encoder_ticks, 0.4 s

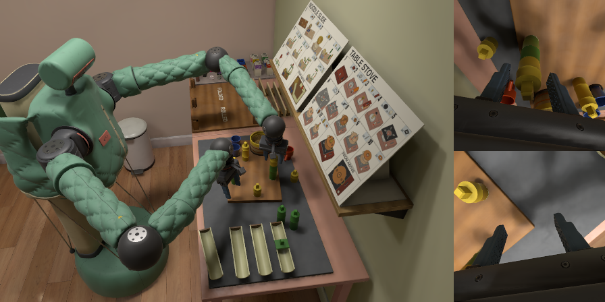R joints 96 47 -98 120 -101 86 -79, 695 -170 114, 18 -9 -98, -45 -89 -1, 70. L joints 100 18 -103 83 -87 90 -43, 865 -20 148, 6 19 -98, -96 30 0, 54. Torso joints 511. Camera 769 -1113 1155, -7 75 -66, 100 6 -4
3136,2584,927,3418,897,3026,1145,70,3189,2248,878,2994,1057,3067,1561,54,511

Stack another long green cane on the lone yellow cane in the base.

3137,2584,927,3418,898,3027,1145,70,3231,2270,926,3048,1101,3083,1623,54,510
